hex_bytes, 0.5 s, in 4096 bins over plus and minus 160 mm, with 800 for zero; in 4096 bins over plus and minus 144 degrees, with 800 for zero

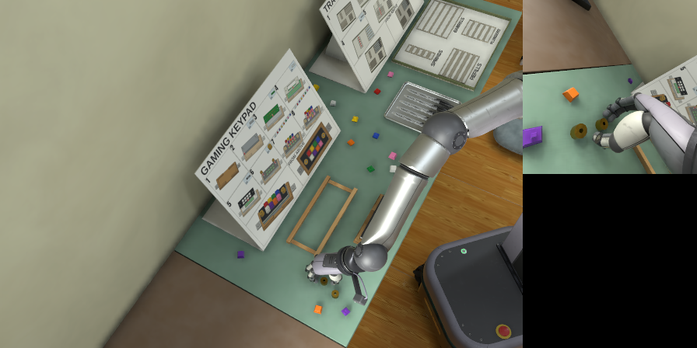R 22 1297 490, 0 100 0, -96 0 29, 28, tips 13 19 104, 20 60 105, 5 60 105, -8 34 56. Base. Camera 1312, -9 85 52, 99 10 0

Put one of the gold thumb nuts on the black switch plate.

800800800800800800FFF7FD87A7F67FD7AC7FF8057A47FB800800800800800800
